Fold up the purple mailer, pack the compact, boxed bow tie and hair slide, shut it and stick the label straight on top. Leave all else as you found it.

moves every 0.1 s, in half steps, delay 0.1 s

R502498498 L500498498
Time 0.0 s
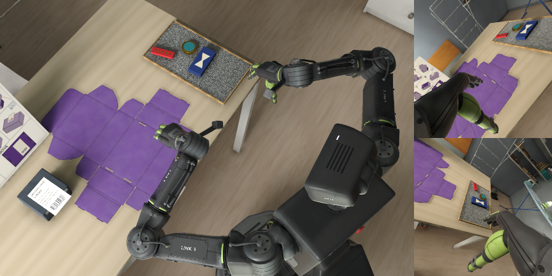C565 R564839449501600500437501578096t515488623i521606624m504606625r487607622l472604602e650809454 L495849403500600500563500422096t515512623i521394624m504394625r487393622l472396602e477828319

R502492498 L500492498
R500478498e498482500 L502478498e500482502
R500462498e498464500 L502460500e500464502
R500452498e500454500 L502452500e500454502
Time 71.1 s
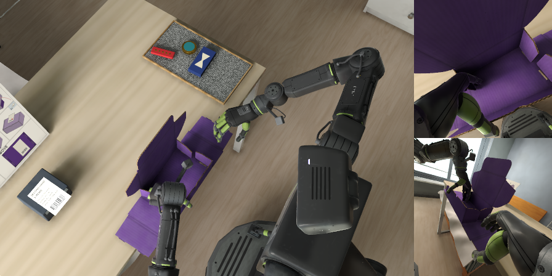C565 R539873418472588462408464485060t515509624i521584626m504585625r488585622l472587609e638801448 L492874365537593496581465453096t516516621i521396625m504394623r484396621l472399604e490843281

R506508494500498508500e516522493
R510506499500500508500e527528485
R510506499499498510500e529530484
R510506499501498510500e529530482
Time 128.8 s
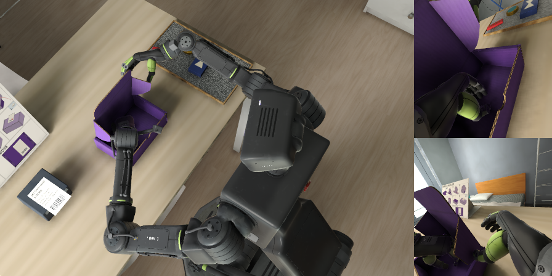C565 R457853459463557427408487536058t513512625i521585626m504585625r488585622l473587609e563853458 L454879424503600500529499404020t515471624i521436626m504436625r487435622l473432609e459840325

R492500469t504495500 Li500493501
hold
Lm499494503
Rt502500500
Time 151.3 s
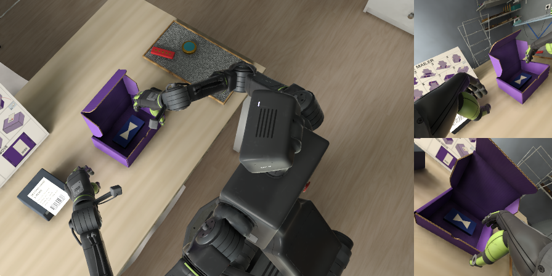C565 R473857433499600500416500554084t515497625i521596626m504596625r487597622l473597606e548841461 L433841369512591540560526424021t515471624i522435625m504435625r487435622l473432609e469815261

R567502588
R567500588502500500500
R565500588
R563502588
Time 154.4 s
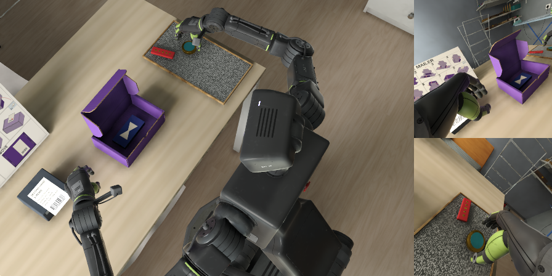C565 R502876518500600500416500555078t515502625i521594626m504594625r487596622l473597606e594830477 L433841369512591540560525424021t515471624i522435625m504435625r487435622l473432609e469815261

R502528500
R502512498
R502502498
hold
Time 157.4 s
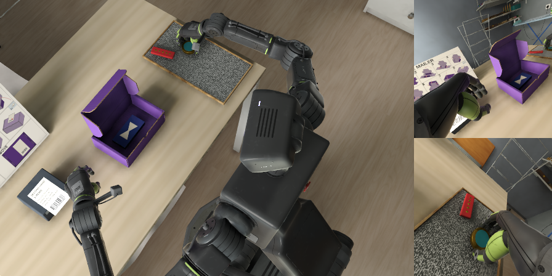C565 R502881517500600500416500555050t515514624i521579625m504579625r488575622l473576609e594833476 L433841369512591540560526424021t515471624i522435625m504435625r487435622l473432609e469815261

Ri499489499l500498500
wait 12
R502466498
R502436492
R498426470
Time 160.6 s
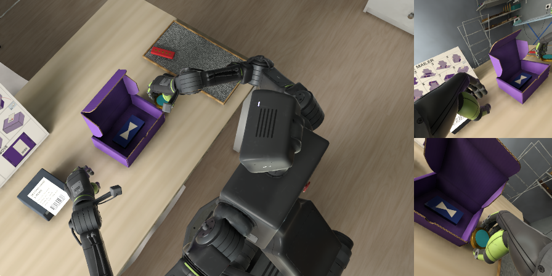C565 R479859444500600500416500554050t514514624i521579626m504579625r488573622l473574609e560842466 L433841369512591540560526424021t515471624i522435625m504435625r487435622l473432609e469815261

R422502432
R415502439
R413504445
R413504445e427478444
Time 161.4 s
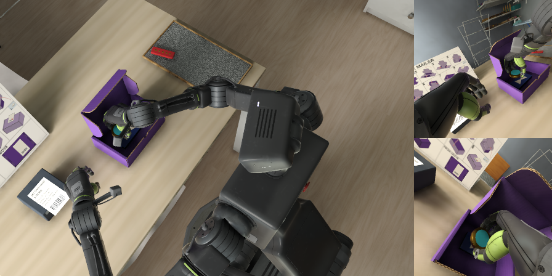C565 R445861418501600501416500554050t514514624i521579626m504579625r488573622l473574609e528837444 L432841369512591540560526424021t515471624i522435625m504435625r487435622l473432609e469815261

R504498502498500502500
R502504502
R502528500
R500556500
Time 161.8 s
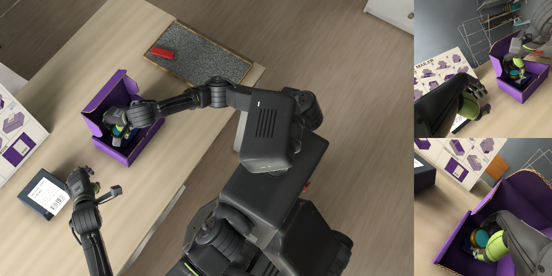C565 R445861418500600500416500554050t514514624i521579626m504579625r488573622l473574609e529838444 L433841369512591540560526424021t515471624i522435625m504435625r487435622l473432609e469815261

R502564500t502517497
R502560502
R502542502
R504526500
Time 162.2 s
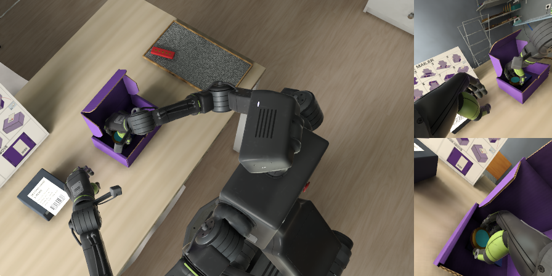C565 R445874418500600500416500554050t515514624i521579626m504579625r488573622l473574609e532843442 L433841369512591540560526424021t515471624i522435625m504435625r487435622l473432609e469815261

R504510500
hold
hold
R502498500500500500500
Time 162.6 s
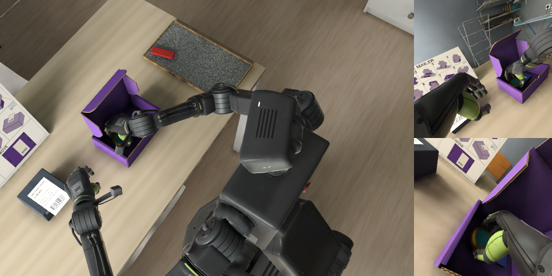C565 R445877418499600500416499554050t515514624i521579626m504579625r488573622l473574609e533844442 L433841369512591540560526424021t515471624i522435625m504435625r487435622l473432609e469815261

hold
hold
hold
R502498500
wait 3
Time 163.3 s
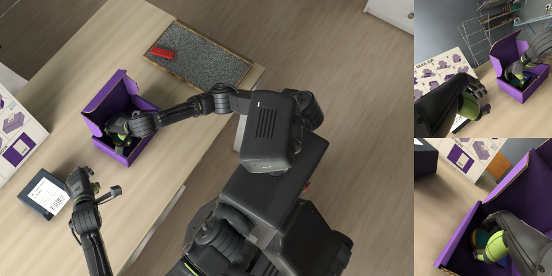C565 R445877418499600500416499554051t515513624i521579626m504579625r488573622l473574609e533844442 L433841369512591540560526424021t515471624i522435625m504435625r487435622l473432609e469815261

Rt501517498
Rt500508500i500495500m500497500
Rt500499500i500501500m500501500
Rt500498500i500503500m500502500r500503500l500503500
Rt500496500i500505500m500505500r500505500l500505500
Rt500492500i500508500m500509500r500514500l500514500
Rt500493500i500506500m500509500r500513500l500511500
Rt500496500m500508500
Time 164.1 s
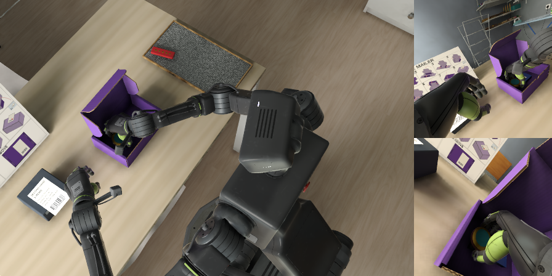C565 R445877418499600500416499554063t515508624i521586626m504586625r488582622l472585610e533844442 L433841369512591540560526424021t515471624i522435625m504435625r487435622l473432609e469815261

Rl500503499
Rt500501500
hold
Rm500500499
Rm500499499
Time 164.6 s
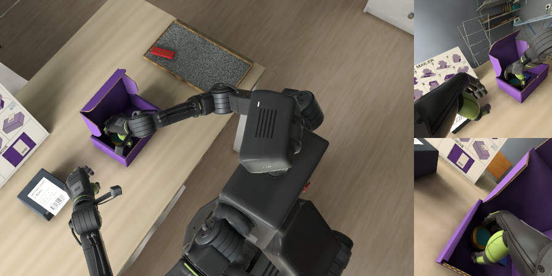C565 R445877418499600500416499554068t515506624i521588626m504591625r488588622l472590609e533844442 L433841369512591540560526424021t515471624i522435625m504435625r487435622l473432609e469815261

hold
Rm500499500
hold
R504496502500500498500m501499501
Rm500499501
Rm500498500
hold
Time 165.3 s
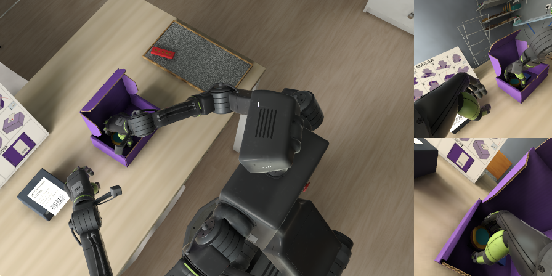C565 R445876418500600500416500554067t515506624i521588626m504588625r488588622l472590609e532844442 L433841369512591540560526424021t515471624i522435625m504435625r487435622l473432609e469815261

Rm500499500
R502488502t500505500i500497500m500495500r500495500l500493500
R504450502
R514416505t500505500i500497500m500495500r500495500l500494500
R547418513t500505500i500496500m500495500r500496500l500498500
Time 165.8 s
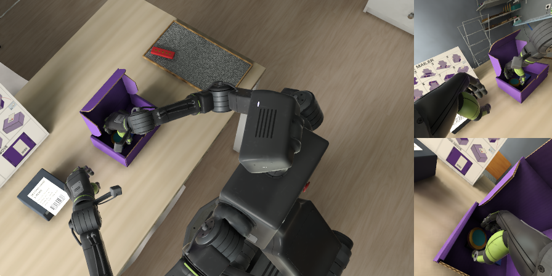C565 R445870418500600500416500554059t515510624i521585626m504584625r488584622l473583609e532843442 L433841369512591540560526424021t515471624i522435625m504435625r487435622l473432609e469815261

R579438524500502500500i500496500e531484556
R598460536i500496500m500498500e550486571
R601476548t500502500i500499500e564496568
R595490563t501507500i500497500m500498500e579504562
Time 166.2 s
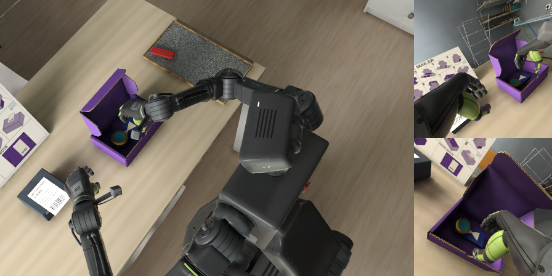C565 R461858424499600500416499554051t515514624i521581626m504580625r488581622l473582609e537839453 L433841369512591540560526424021t515471624i522435625m504435625r487435622l473432609e469815261

R584496579t500499500i500499500m499500500e587500559
R575500588t500499500m499500500e595496557
R573502592m500501500
R571502594
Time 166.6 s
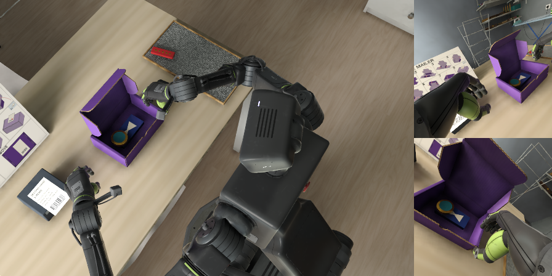C565 R478858441500600500416500554049t515515624i521580626m503579625r488581622l473582609e556839466 L433841369512591540560526424021t515471624i522435625m504435625r487435622l473432609e469815261

R569500594502502500500t500499500
R561500594502510500500
R549502595500518500500
R521504585500532500500
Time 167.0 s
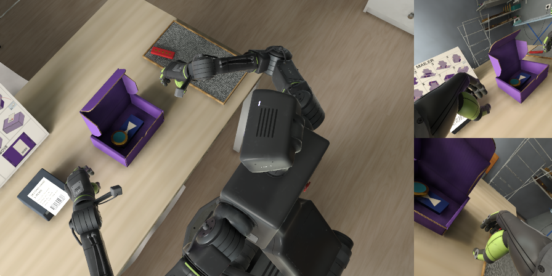C565 R491858461500600500419500559050t515514624i521580626m504580625r488581622l473582609e577836474 L433841369512591540560526424021t515471624i522435625m504435625r487435622l473432609e469815261

R496504574500542500500
R480504565500548500500e464500498
R477504561500548500500
R479504559500548500500
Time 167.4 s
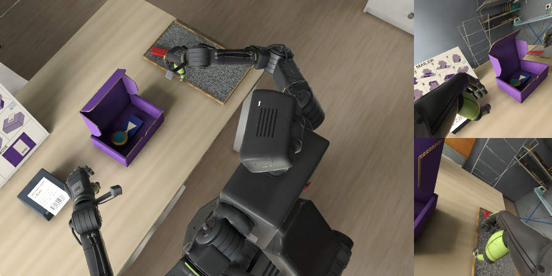C565 R490860477500600500441500580050t515514624i521580626m504580625r488581622l473582609e578835475 L433841369512591540560525424021t515471624i522435625m504435625r487435622l473432609e469815261

R479502557500548500500
R479502559500548500500
R479504559500548500500
R479504559502548500500
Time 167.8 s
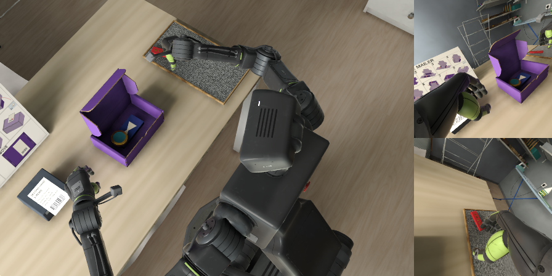C565 R485861490500600499472501596051t515514624i521580626m504580625r488581622l473582609e567835473 L433841369512591540560526424021t515471624i522435625m504435625r487435622l473432609e469815261

R479504559502548500500
R479504559500548500500
R477504559500548502500
R477504559500548502500
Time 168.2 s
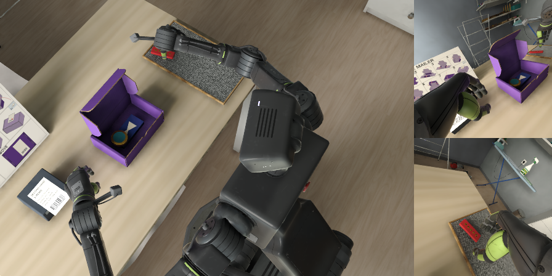C565 R480862503501600499508501600051t515514624i521580626m504580625r488581622l473582609e555833470 L433841369512591540560526424021t515471624i522435625m504435625r487435622l473432609e469815261

R479504553502544500500
R488502531502526500500
hold
R504496502
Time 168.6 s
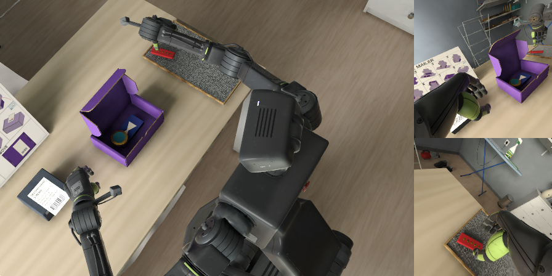C565 R476863512501600500533500595051t515514624i521580626m504580625r488581622l473582609e541826465 L432841369512591540560525424021t515471624i522435625m504435625r487435622l473432609e469815261

hold
hold
hold
R500500498
hold
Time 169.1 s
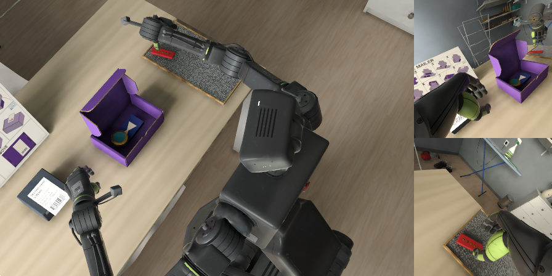C565 R477863512500600500532500595051t515514624i521580626m504580625r488581622l473582609e542826465 L433841369512591540560526424021t515471624i522435625m504435625r487435622l473432609e469815261

hold
R502504500
R502534500500494500500
R504564498500488500500
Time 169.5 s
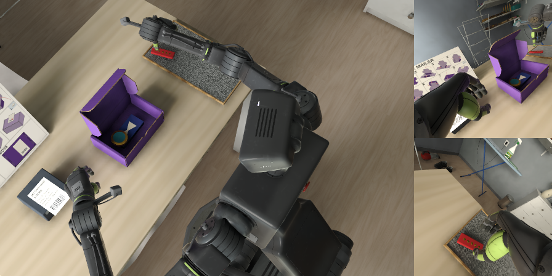C565 R476863512500600500532500595051t515514624i521580626m504580625r488581622l473582609e542826465 L433841369512591540560526424021t515471624i522435625m504435625r487435622l473432609e469815261

R504570500500490500500e516524497
R502556500e506516494
R502540500
R502528498
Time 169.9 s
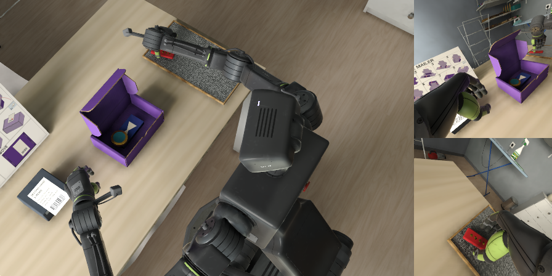C565 R477877512501600500526500596051t515514624i521580626m504580625r488581622l473582609e544831464 L433841369512591540560526424021t515471624i522435625m504435625r487435622l473432609e469815261

hold
R502504500
hold
hold
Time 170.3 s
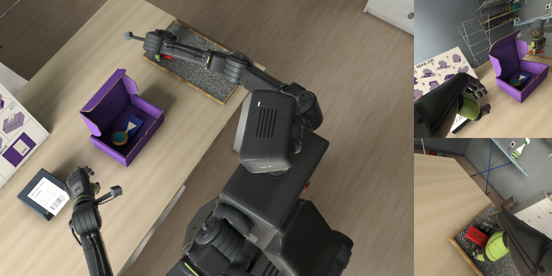C565 R476880512500600501526499596050t515514624i521579626m504579625r488581622l473582609e544833463 L433841369512591540560526424021t515471624i522435625m504435625r487435622l473432609e469815261

R502500500
R504498500
hold
hold
R502498500i501501499
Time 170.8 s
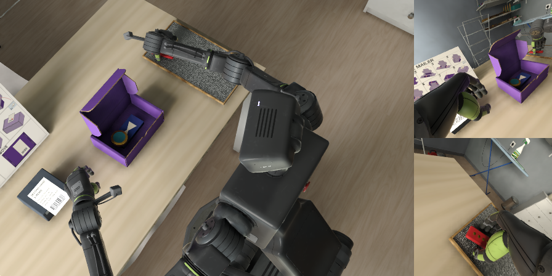C565 R476880512500600500526500596050t515514624i521579626m504580625r488581622l473582609e544833463 L433841369512591540560526424021t515471624i522435625m504435625r487435622l473432609e469815261

hold
Rt500505500i500495500m500495500r500495500l500494500
Ri499496500
Rt500505500i499496500r500495500l500494500
Rt500504500i500495500m500495500r500495500l500494500
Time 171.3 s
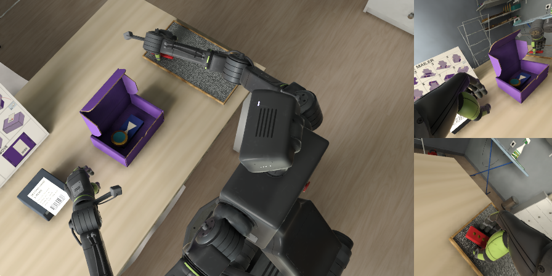C565 R476880512500600500526500596044t515517624i521576625m504576625r488577622l473578609e544832463 L433841369512591540560526424021t515471624i522435625m504435625r487435622l473432609e469815261

Rt500504500m500495500r500495500l500495500
Rt500504500m500495500r500495500l500495500
Rt500504500i500496500m500495500r500495500l500495500
Rt500504500i500496500m500495500r500495500l500495500
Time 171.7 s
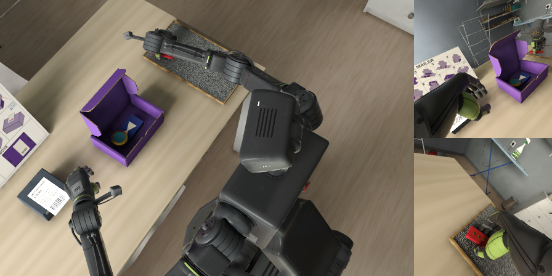C565 R476880512500600500526500596035t515522624i521572625m504571625r488571622l473572609e544832463 L433841369512591540560526424021t515471624i522435625m504435625r487435622l473432609e469815261

Rt500504500i500496500m500495500r500495500l500495500
Rt500499500i500496500m500501500r500495500l500495500
Rt500502500i499500500m500499500r500496500l500498500
Rt500509498i500498499m500498499r500499500
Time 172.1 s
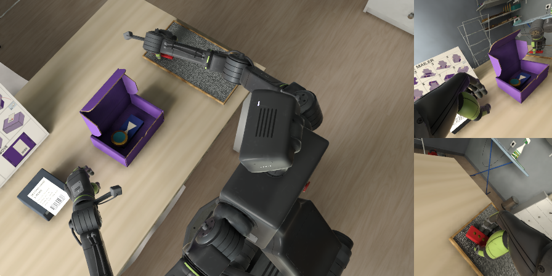C565 R476880512500600500526500596030t515523625i521568625m504567626r488566622l473566609e544832463 L433841369512591540560526424021t515471624i522435625m504435625r487435622l473432609e469815261

Rt501517496i500495499m500496499r500498499
Rt501519495i500491498m500495498r500496499
hold
Ri500490497m500494498l500499500
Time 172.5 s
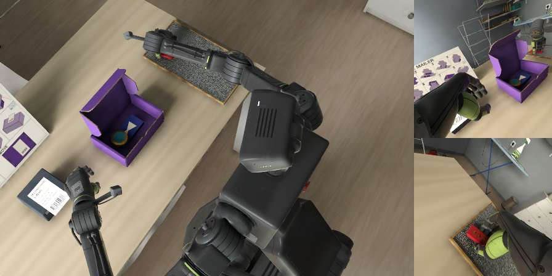C565 R476880512500600500526500596027t516525624i521568625m504567625r487565622l473565609e544832463 L433841369512591540560526424021t515471624i522435625m504435625r487435622l473432609e469815261

hold
Rt499517496
hold
hold
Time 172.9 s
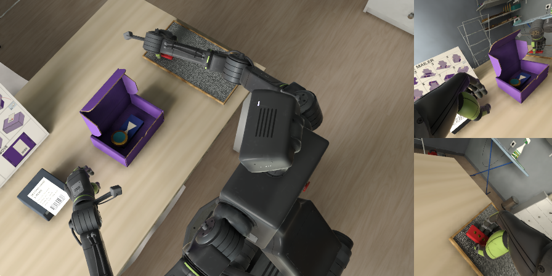C565 R476880512500600500526500596027t516525624i521568625m504566625r487564622l473564609e544833463 L433841369512591540560526424021t515471624i522435625m504435625r487435622l473432609e469815261

hold
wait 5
R504464498500498500500
R504432494500496500500
R511430481500486502500
